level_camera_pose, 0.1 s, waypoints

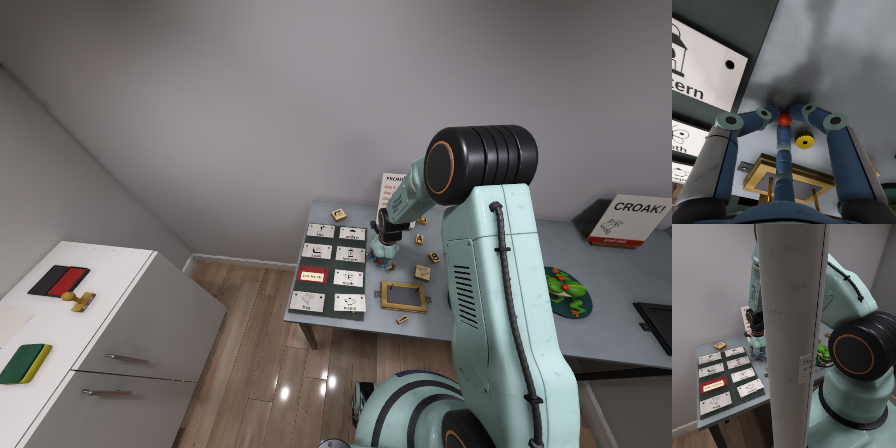R 166 753 406, 0 100 1, 99 0 -15, 15, tips 0 -15 146, 14 8 146, -14 8 146. Base. Camera 768, 0 79 61, 100 0 0
R542688351500600501599500485015t500500500i500500500m500500500 B500500500

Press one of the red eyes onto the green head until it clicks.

R542689351500600501599500485003t500522487i473484480m527485481 B500499500
